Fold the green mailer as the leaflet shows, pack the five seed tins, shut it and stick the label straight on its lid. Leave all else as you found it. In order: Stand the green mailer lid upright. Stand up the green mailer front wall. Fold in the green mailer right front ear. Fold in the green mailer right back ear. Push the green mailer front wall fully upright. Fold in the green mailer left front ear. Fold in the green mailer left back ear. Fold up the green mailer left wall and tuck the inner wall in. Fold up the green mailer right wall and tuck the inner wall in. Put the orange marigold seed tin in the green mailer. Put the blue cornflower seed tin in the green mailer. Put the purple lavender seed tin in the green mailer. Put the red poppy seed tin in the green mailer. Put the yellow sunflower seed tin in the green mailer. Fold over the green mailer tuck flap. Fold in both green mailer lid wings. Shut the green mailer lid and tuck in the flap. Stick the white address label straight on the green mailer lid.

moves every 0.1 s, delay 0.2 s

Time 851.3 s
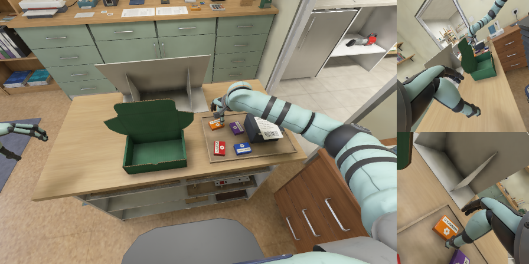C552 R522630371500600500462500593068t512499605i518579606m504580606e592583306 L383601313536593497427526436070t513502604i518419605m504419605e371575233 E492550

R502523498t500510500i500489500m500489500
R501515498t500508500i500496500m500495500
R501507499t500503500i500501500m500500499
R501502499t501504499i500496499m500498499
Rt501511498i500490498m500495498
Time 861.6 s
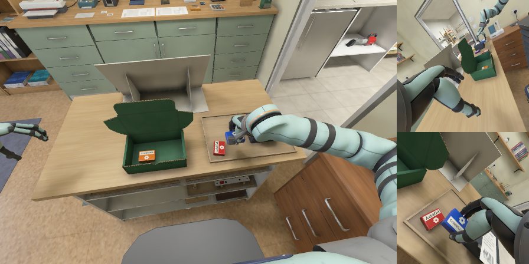C552 R528617337500600500483500599040t512512605i518564605m503564605e601583299 L383601313535593497427525436070t513502604i518419605m504419605e371575234 E492550

R442498494501501500500
R443499492e442505517
R443500491
R443500491
R444500491
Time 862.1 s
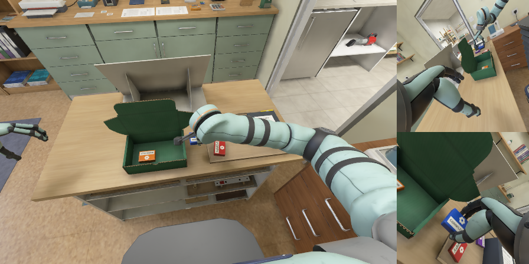C552 R496617335501600500485500599040t512512605i518564605m503564605e569588310 L383601313535593497427526436070t513502604i518419605m504419605e372575233 E492550

R444500491
R444501491
R447509493e450491493
R453518496e457491491
R472530502e475498491
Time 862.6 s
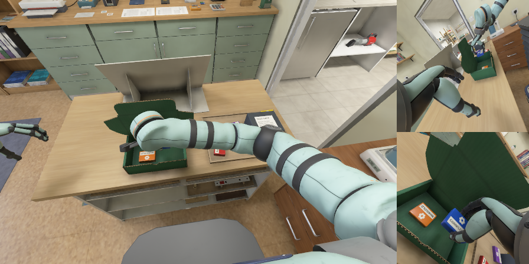C552 R464619330501600500485501599040t512512605i518564605m503564605e539586308 L383601313535593497427526436070t513502604i518419605m504419605e372575233 E492550

R491538507
R501533506
R504523503
R503511501
hold
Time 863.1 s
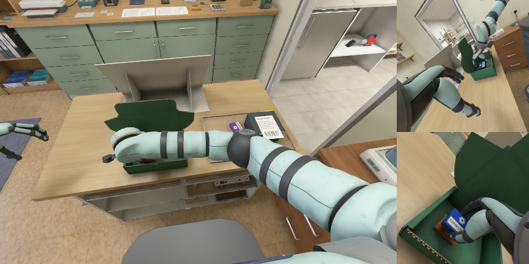C552 R453636332501600500485500599040t512512605i518564605m503564605e532588304 L384601313535593497427526436070t513502604i518419605m504419605e372575233 E492550

R501499499
hold
hold
hold
hold
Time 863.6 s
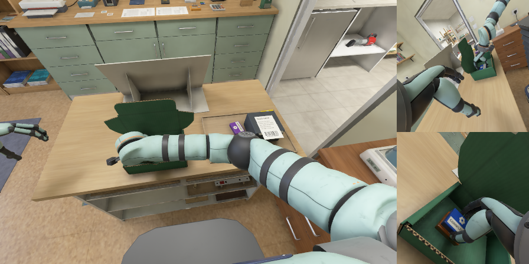C552 R453638332500600500485500599040t512512605i518564605m503564605e532588304 L383601313536593497427526436070t513502604i518419605m504419605e372575233 E492550

R502498499
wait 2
Rt501515498i499491499m501494499
Rt500505500i500497500m500498500
R501497499t500499500i500501500m500501500
R502492498t500499500i500501500
R502475494t500499500i500502500m500502500
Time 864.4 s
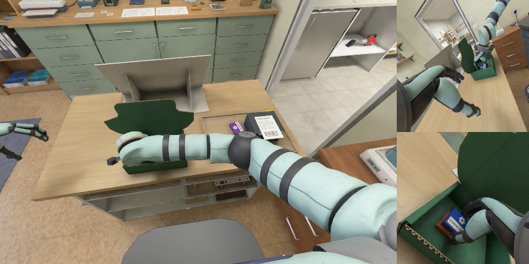C552 R453637332500600500485500599042t512511605i518565606m503565606e532588304 L383601313536593497427526436070t513502604i518419605m504419605e372575233 E492550

R506459490t500498500i500502500m500502500e503492507
R521459488t500495500i500506500m500506500
R539468490t500490500i500511500m500511500
R553480497t500487500i500515500m500515500
R560490503t500485499i500516499m500517500e552507506
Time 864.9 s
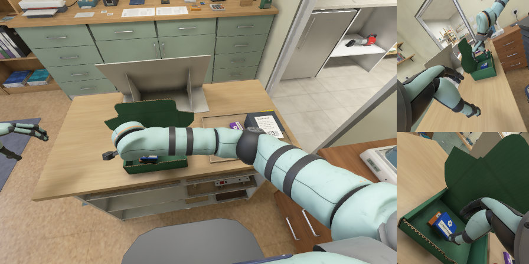C552 R462621328499600500485499599054t512505605i518572606m503572606e541588308 L384601313536593497427526436070t513502604i518419605m504419605e372575233 E492550

R562495505e555503504
R562495505i500506499e556501500
R561495505e557498496
R560496507
R560496514499499499500
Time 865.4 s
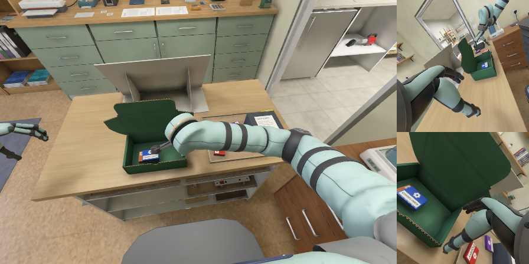C552 R495617330499600501485499599081t512491603i518588605m503588606e572590308 L383601313536593497427526436070t513502604i518419605m504419605e371575233 E492550

R557496522499497499500
R552497531500495499500
R547498538500494500500
R545498541500493500500
R544499541500493500500
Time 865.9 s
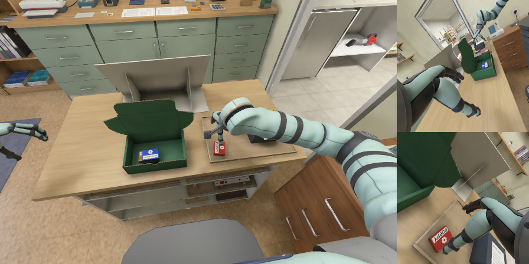C552 R523616345500600500478500598081t512490603i518587605m503588606e600582301 L383601313536593497427526436070t513502604i518419605m504419605e371575233 E492550

R542506539501494500500
R538515535501494500500
R526526523
R513532510
R505522501
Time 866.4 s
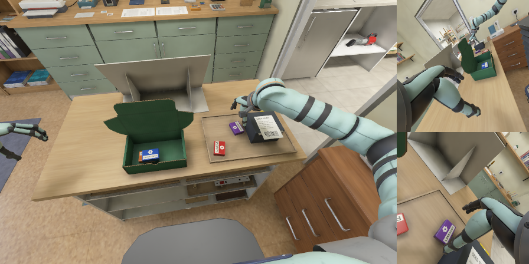C552 R543623365500600499467501595081t512490603i518587605m503589606e609578296 L383601313535593497427526436070t513502604i518419605m504419605e371575233 E492550

R501507498
hold
hold
hold
hold
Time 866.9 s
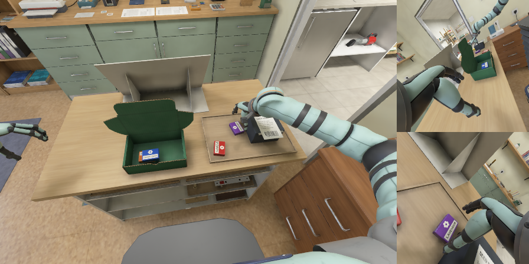C552 R544629365500600500467500595081t512490603i518587605m503589606e609581295 L383601313535593497427526436070t513502604i518419605m504419605e371575233 E492550

R500499500
hold
R500499499
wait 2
R500511499t500507501i500497500m500498499
R499523499t500512501i500492500m500492499
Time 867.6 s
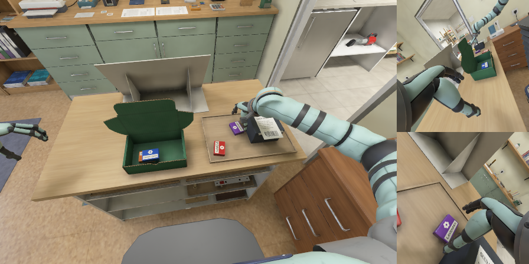C552 R544629366500600500467500595081t512490603i518587605m503589606e608581295 L383601313536593497427526436070t513502604i518419605m504419605e371575233 E492550

R500525498t500515501i500489500m500488500
R500522498t500511500m500487500
R500515499t500504500i500493500m500494501
R500507498t500501500i500499500m500499500
R501502498t501509500i500495500m500498500
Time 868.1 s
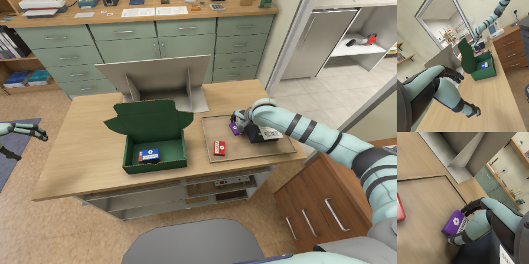C552 R543641365500600500467500595059t512504604i518576605m503576605e605587293 L383601313535593497427526436070t513502604i518419605m504419605e371575233 E492550

Rt501513500i500495500
Rt501513500i500494501m500497500
R501499500t501513500i499493501m500496500
Rt500513499i499491500
Rt500514499i499490500m500495500
Rt500515499i500490500
R500496499t501517499i500489500m500495500
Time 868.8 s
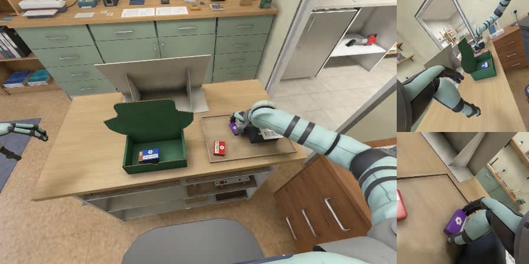C552 R544641365500600500467500595057t513506605i517575606m503576605e605588293 L383601313536593497427526436070t513502604i518419605m504419605e371575233 E492550

R497477501
R492456502t501519498i500488500m500494499
R489446498
R486447492t501520497i499487499m501493499
R474464477500503500500
R462483463500507500500
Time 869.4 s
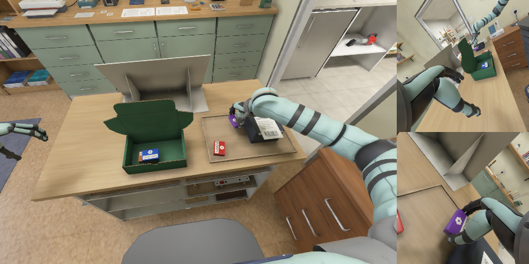C552 R540623365500600500468500595057t512506605i518575606m503576605e606579298 L383601313535593497427526436070t513502604i518419605m504419605e371575233 E492550

R457494457500508500500
R456498458500508500500
R454499460499508500500t501519498i500488500
R450499464499507500500t501518499m500494500
R446500472t501517499i500489500
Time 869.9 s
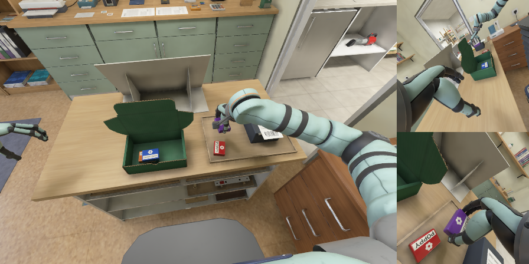C552 R518617345500600501480499598057t512506604i518575605m504576605e592585304 L383601313535593497427526436070t513502604i518419605m504419605e371575233 E492550

R443501480500501500500t501516499m500495500
R442501486t501518498m500494499e442503510
R443503490t501520498i499487500
R449516494m500493499
R460530498
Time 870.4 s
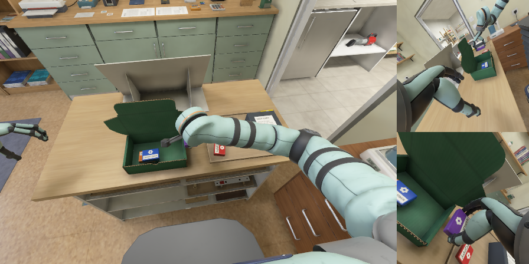C552 R488618333501600500485500599057t512506604i518575605m504576605e561590309 L383601313535593497427526436070t513502604i518419605m504419605e372575233 E492550

R478540502
R493543505e496507495
R501536505e501505497
R503525503
R502513501
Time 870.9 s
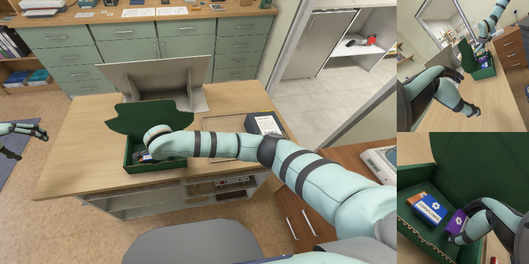C552 R473637334501600500485500599057t512506604i518575605m503576605e551593306 L384601313535593497427526436070t513502604i518419605m504419605e372575233 E492550

hold
hold
hold
hold
hold
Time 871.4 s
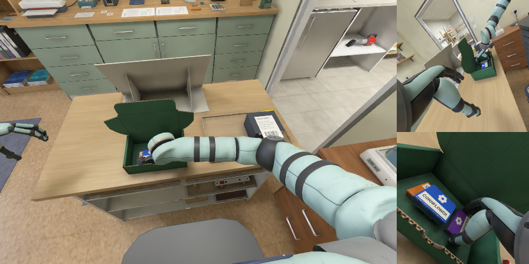C552 R473642335500600500485500599057t512506604i518575605m503576605e551594306 L383601313536593497427526436070t513502604i518419605m504419605e372575233 E492550

R502498499
R502498499
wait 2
Rt501510500i500493500m500497500
R502497499t499500500i500499500m500499500
Rt500499500i500501500m500501500
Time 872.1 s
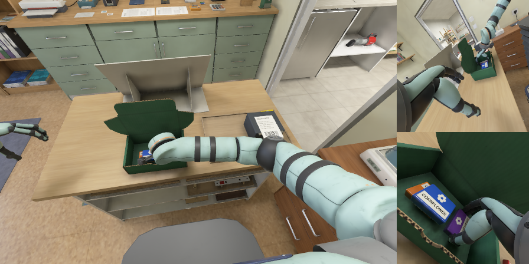C552 R473642335500600500485500599057t512506604i518575605m503576605e552594306 L383601313536593497427526436070t513502604i518419605m504419605e372575233 E492550

R501494498t500499500i500502500m500502500
R501477495t500499500i500503500m500503500
R503459492t500498500i500503500m500503500e501493506
R511452489t500491500i500508500m500508500e507492506
R522455488t501487499i500510499m500511500e514495504
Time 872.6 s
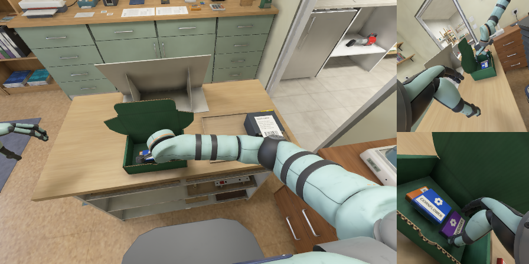C552 R473632333500600500485500599063t512503604i518579605m503579605e553593307 L383601313536593497427526436070t513502604i518419605m504419605e372575233 E492550

R537468492e529498502
R551482499m500504500e543500500
R557489503e551498497
R558492505e553495494
R557494507500505499500e550492491
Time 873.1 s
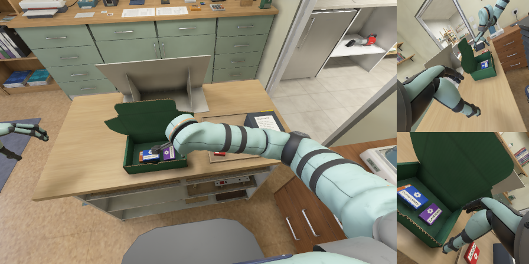C552 R494618331499600500485499599081t513490603i518588604m503589605e572592307 L383601313536593497427526436070t513502604i518419605m504419605e372575233 E492550

R555496510499510499500
R548505515499516499500
R539517517500519499500
R525526513500512499500
R512529507500504500500
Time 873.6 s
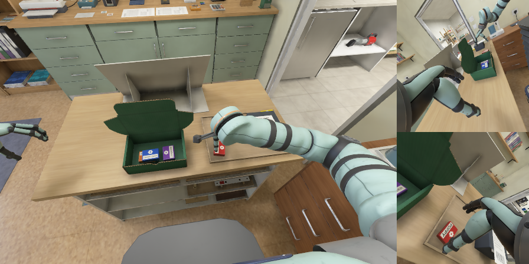C552 R521620338500600500506500600081t513490603i518588604m503589605e592590301 L383601313536593497427526436070t513502604i518419605m504419605e371575233 E492550

R506519502
R503506499
hold
hold
hold
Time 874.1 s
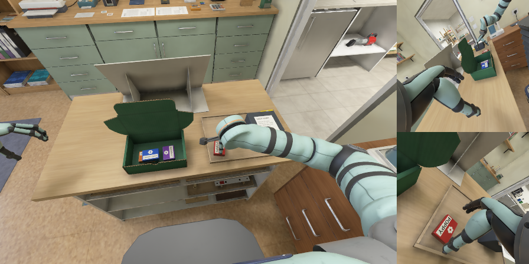C552 R524629340500600500510500600081t513490603i518588604m503589605e594592298 L383601313536593497427526436070t513502604i518419605m504419605e371575233 E492550

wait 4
R501511500501501500500t500508501i500493501m500496500
R500523500t500514501i500487501m500490500
R500526500500501500500t500515501i500486501m500488500
R500523500t500510500i500490500m500488500
R501515500500501500500i500496500m500495500
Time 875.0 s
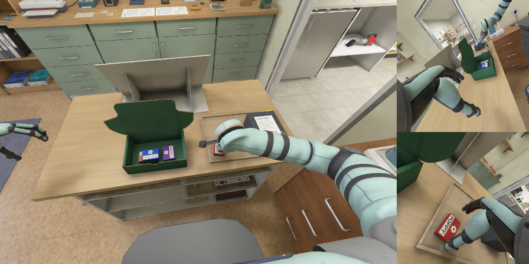C552 R523635340500600500511500599068t513500605i518579605m503583605e593595296 L383601313536593497427526436070t513502604i518419605m504419605e371575233 E492550

R501507499t500501500i500501500m500495500
R501503499t500507500i500497500m500499500
Rt500515500i500492500m500497500
Rt501522498i499487499m500495499
Rt501523498i499486499m500494499
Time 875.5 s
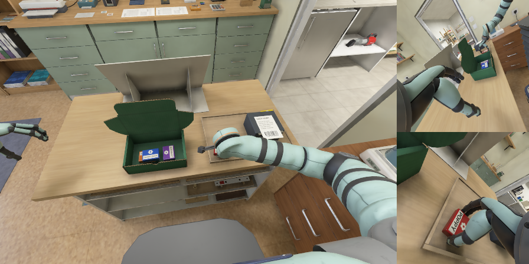C552 R523641340500600500512500599058t513504604i518574605m503575605e593597295 L383601313536593497427526436070t513502604i518419605m504419605e371575233 E492550

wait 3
R501496499
R497478498e498494507
R492458497e494491512
R491447496e490490515
R489446496500498500500e487488517
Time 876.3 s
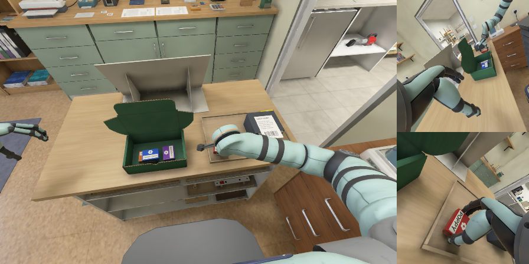C552 R521632340500600500512500599057t513505604i517574605m503575605e591595298 L383601313535593497427526436070t513502604i518419605m504419605e371575233 E492550

R476463494500486500500
R462483491500476500500
R452494490500481500500
R446498491500492500500
R442500491
